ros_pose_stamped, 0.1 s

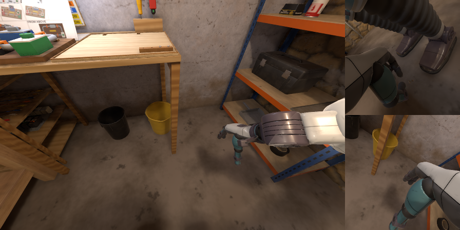R 556 -301 542, -14 0 -99, 99 0 -14, 119, tips 21 -14 152, 30 130 154, 6 130 155. L 212 116 115, 0 0 -100, 45 89 0, 6, tips 24 -40 133, 27 -77 136, 9 -55 92. Base. Head -8 45. Camera 326 -11 1018, 70 -10 -71, -14 -99 0
right_pose: {position: {x: 0.5560, y: -0.3013, z: 0.5420}, orientation: {x: -0.706, y: -0.705, z: 0.049, w: 0.049}}
right_gripper: {position: 0.1190}
right_thumb: {thumb_x: 0.0213, thumb_y: -0.0136, thumb_z: 0.1519}
right_index: {index_x: 0.0299, index_y: 0.1296, index_z: 0.1536}
right_middle: {middle_x: 0.0058, middle_y: 0.1303, middle_z: 0.1545}
left_pose: {position: {x: 0.2121, y: 0.1157, z: 0.1154}, orientation: {x: -0.233, y: -0.972, z: 0.001, w: 0.002}}
left_gripper: {position: 0.0059}
left_thumb: {thumb_x: 0.0240, thumb_y: -0.0396, thumb_z: 0.1329}
left_index: {index_x: 0.0267, index_y: -0.0773, index_z: 0.1357}
left_middle: {middle_x: 0.0089, middle_y: -0.0545, middle_z: 0.0923}
base: {forward: 0.0000, left: 0.0000, turn_left: 0.000}
head: {pan: -0.136, tilt: 0.784}

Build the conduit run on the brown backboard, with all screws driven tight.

right_thumb: {thumb_x: 0.0212, thumb_y: -0.0135, thumb_z: 0.1519}
right_index: {index_x: 0.0300, index_y: 0.1295, index_z: 0.1536}
left_pose: {position: {x: 0.2093, y: 0.1170, z: 0.1124}, orientation: {x: -0.237, y: -0.971, z: 0.006, w: 0.002}}
left_thumb: {thumb_x: 0.0240, thumb_y: -0.0400, thumb_z: 0.1337}
left_index: {index_x: 0.0267, index_y: -0.0763, index_z: 0.1347}
left_middle: {middle_x: 0.0090, middle_y: -0.0545, middle_z: 0.0924}
base: {forward: -0.0001, left: 0.0000, turn_left: 0.000}
